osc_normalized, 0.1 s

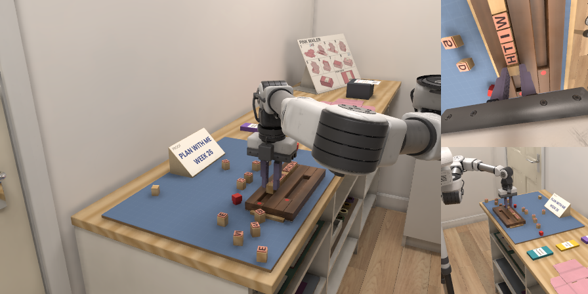R 594 42 56, 0 0 -100, -100 3 0, 19. Base. Camera 286 883 498, 44 -82 -36, -89 -46 -2

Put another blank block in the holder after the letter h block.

[0.001, -0.003, -0.013, 0.000, 0.000, 0.000, 1.00, 0.000, 0.000, 0.000]
